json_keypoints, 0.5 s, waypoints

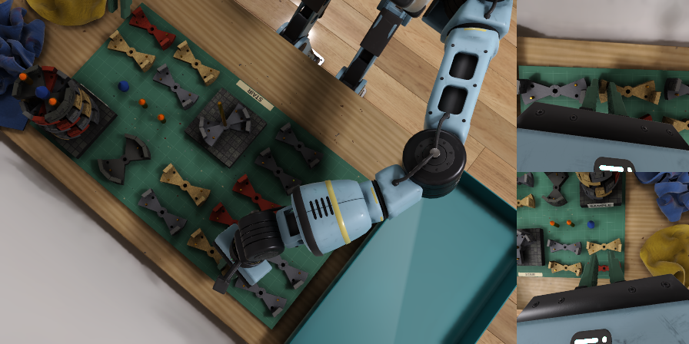R 481 -289 160, 42 9 -90, 20 -98 0, 18. L 744 205 35, 43 -8 -90, -19 -98 -1, 18. Base. Camera 689 250 1080, -14 -12 -98, -63 77 -1
{"right": {"points": [430.4, -299.1, 268.7, 477.5, -270.0, 160.5, 485.1, -307.6, 160.5]}, "left": {"points": [692.8, 214.3, 143.1, 740.9, 186.4, 35.1, 747.9, 223.8, 35.3]}, "base": [0.0, 0.0, 0.000]}

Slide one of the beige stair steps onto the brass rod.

{"right": {"points": [430.3, -299.1, 268.6, 477.4, -270.0, 160.5, 485.1, -307.7, 160.5]}, "left": {"points": [692.5, 214.4, 143.2, 742.4, 195.4, 35.3, 746.1, 215.1, 35.4]}, "base": [-0.2, -0.1, 0.000]}
